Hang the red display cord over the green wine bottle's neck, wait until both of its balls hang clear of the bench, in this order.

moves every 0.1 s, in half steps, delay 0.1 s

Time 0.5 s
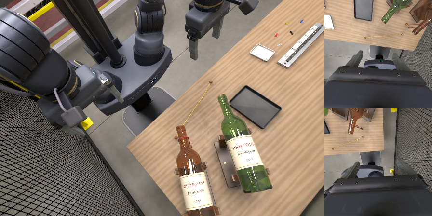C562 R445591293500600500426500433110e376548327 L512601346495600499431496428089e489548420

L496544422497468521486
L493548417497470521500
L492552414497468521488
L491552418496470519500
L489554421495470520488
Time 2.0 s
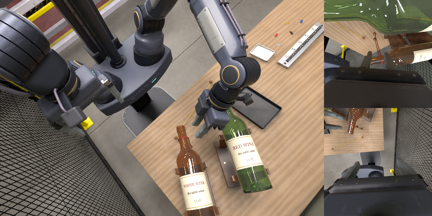C562 R445591293500600500426500433110e375548327 L500640296453583470515474405036e503565384

hold
hold
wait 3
L497498506
hold
L497496503
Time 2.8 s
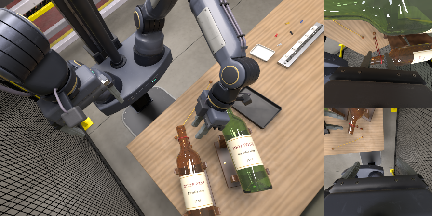C562 R445591293500600500426500433110e375548327 L500640296453583469517474405036e503565384

hold
hold
L496508499
L490520493
L480538487
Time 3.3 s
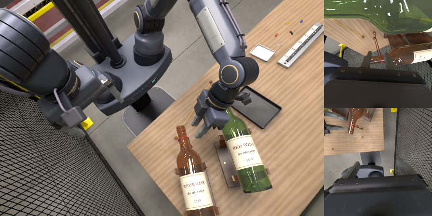C562 R445591293500600500426500433110e375548327 L500640296453583469517474405036e503565384

L472550480
L471550481
L475542485499500499491
L481530491
L488518495
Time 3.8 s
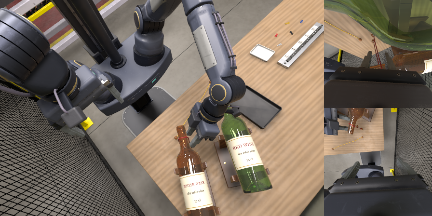C562 R445591293500600500426500433110e375548327 L494652291453583469517474405036e503569378

L496506499
hold
hold
L500498503500500500473
hold
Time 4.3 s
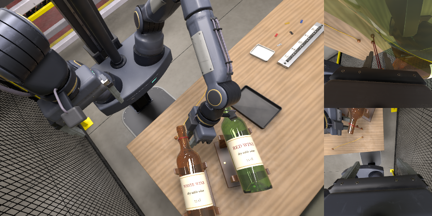C562 R445591293500600500426500433110e375548327 L492655290453583469517474405027e503570377

hold
hold
hold
hold
L504490504500500497500
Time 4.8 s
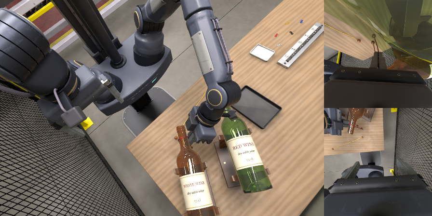C562 R445591293500600500426500433110e375548327 L492655290453583469517474405002e503570377

L512478508500500494500
L520458516500498492500
L525440520498496490500
L523420519498496490500
L516408515500498489500
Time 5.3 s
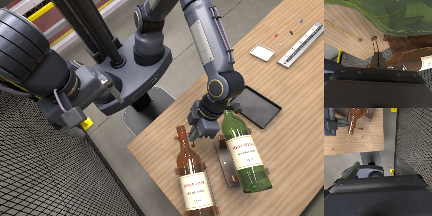C562 R445591293500600500426500433110e375548327 L496647293458585468517472405002e501566381

L505400513500498489500
L495400514500496489500
L485414525498496490500
L480426536498498490500
L479448546498498490500
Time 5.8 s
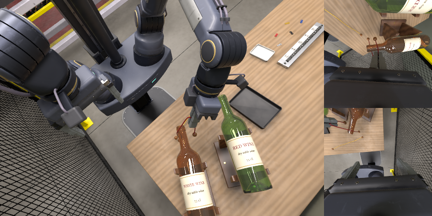C562 R445591293500600500426500433110e375548327 L497622297468588466517470406002e493556391

L479462549500496489500
L483476545500496489500
L486484536500498489500
L491492524500498492500
L495494517500498494500
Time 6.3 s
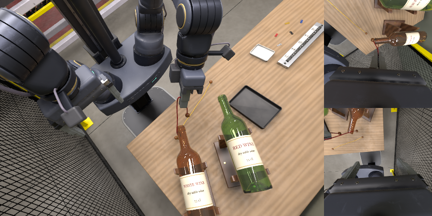C562 R445591293500600500426500433110e376548327 L493613307477590464516467407002e487549404

hold
L499498504
hold
hold
L497498503
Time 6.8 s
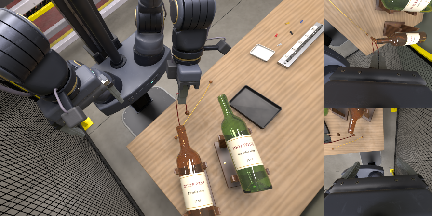C562 R445591293500600500426500433110e376548327 L492613309480591464516466407002e486548407

hold
L500498503499500499500
L509498503
L520500502
L537500504
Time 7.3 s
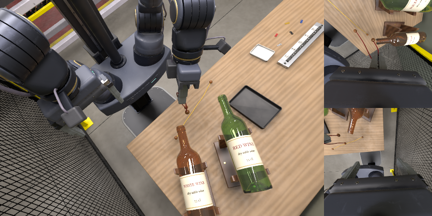C562 R445591293500600500426500433110e376548327 L493612310481591463516466407002e486548407

L553500505
L568500506
L580502508
L587504512
L590506515
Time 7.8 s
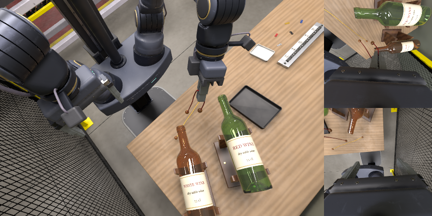C562 R445591293500600500426500433110e376548327 L505613310481591463516466407002e491550405

L591506516
L586512517
L576528516
L564550513
L541570508
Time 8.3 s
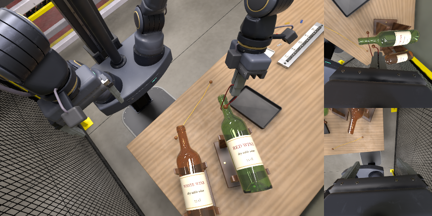C562 R445591293500600500426500433110e375548327 L530617314480591463516466407002e499555401

L519584506
L503588503
L497586503
L496576502
L496568502
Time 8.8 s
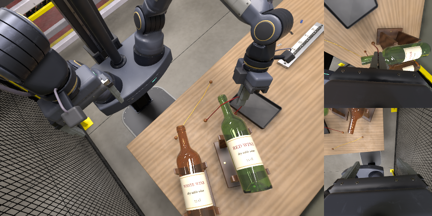C562 R445591293500600500426500433110e375548327 L536638315481591463516466407002e505560398

L499556501
L499542501
L497528503
L499518501
L499508501
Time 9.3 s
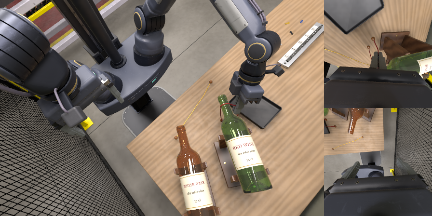C562 R445591293500600500426500433110e375548327 L536652315481591463516466407002e508563395

hold
hold
hold
hold
L499498501500500500523
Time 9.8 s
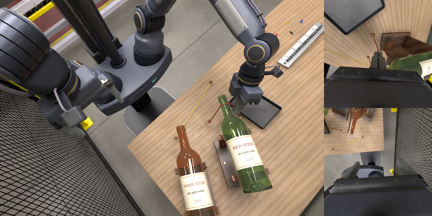C562 R445591293500600500426500433110e375548327 L536653315481591463516466407002e508563394

hold
hold
hold
hold
hold
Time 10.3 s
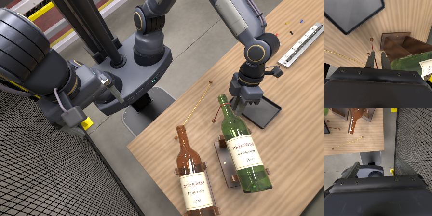C562 R445591293500600500426500433110e375548327 L536653315481591463516466407025e508563394

L499498501499500499511
L502492504
L503484508500500500507
L508470515
L514454524500500500540
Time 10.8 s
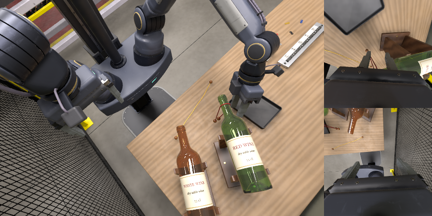C562 R445591293500600500426500433110e375548327 L536652315481591463516465408043e508563395

L518438533500500500540
L519426542500500500540
L516424545500500500539
L513422548
L509434544
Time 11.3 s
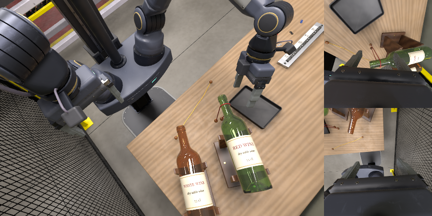C562 R445591293500600500426500433110e375548327 L541636324481591463516465408100e505558404

L506448535
R499500501 L504462525
L502474515
L500486508
hold
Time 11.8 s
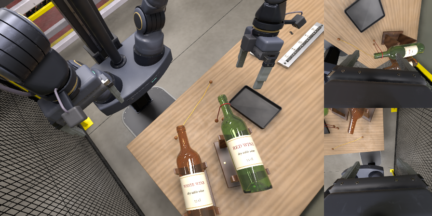C562 R445591293500600500426500433110e375548327 L543623332481591463516466408110e502554411

hold
hold
hold
hold
hold
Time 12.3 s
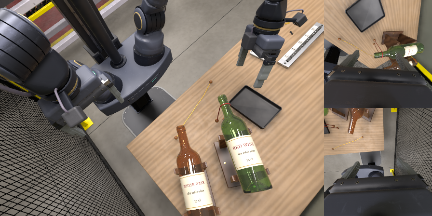C562 R445591293500600500426500433110e375548327 L543623332481591463516466407110e502554411

hold
hold
hold
hold
hold
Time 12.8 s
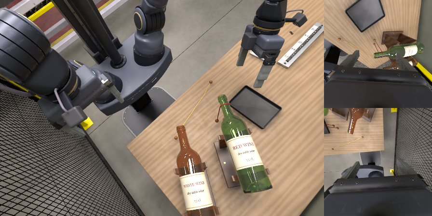C562 R445591293500600500426500433110e375548327 L543623332481591463516466407110e502554411

hold
hold
hold
hold
hold
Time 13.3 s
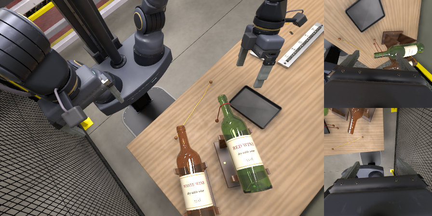C562 R445591293500600500426500433110e375548327 L543623332481591463516466407110e502554411

hold
hold
hold
hold
hold
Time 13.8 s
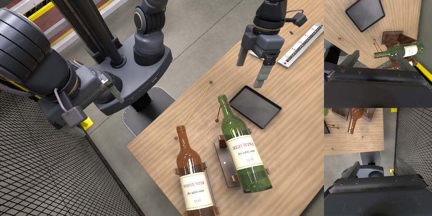C562 R445591293500600500426500433110e375548327 L543623332481591463516466407110e502554411

hold
hold
hold
hold
hold
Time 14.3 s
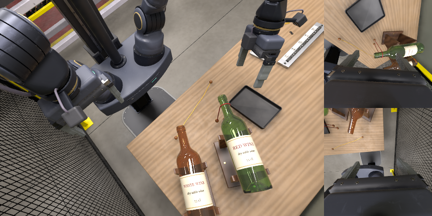C562 R445591293500600500426500433110e375548327 L543623332481591463516466407110e502554411

done
